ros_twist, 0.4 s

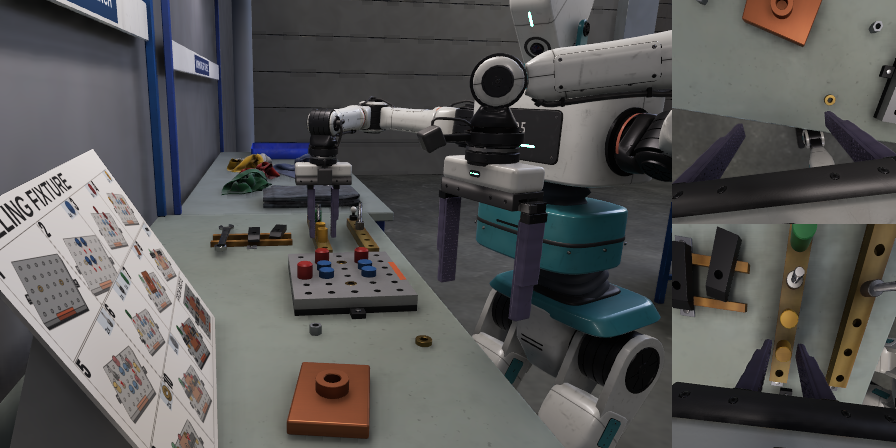R 396 -343 46, 0 0 -100, -95 31 0, 39. L 451 272 128, 0 0 -100, 0 -100 0, 128. Base. Camera 895 758 372, -42 -87 -25, -90 43 2

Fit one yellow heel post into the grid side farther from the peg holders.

right_twist: {linear: {x: 0.000, y: 0.001, z: -0.004}, angular: {x: 0.00, y: 0.00, z: 0.00}}
right_gripper: {position: 0.000}
left_twist: {linear: {x: 0.000, y: 0.000, z: 0.000}, angular: {x: 0.00, y: 0.00, z: 0.00}}
left_gripper: {position: 0.128}
cmd_vel: {linear: {x: 0.000, y: 0.000}, angular: {z: 0.000}}
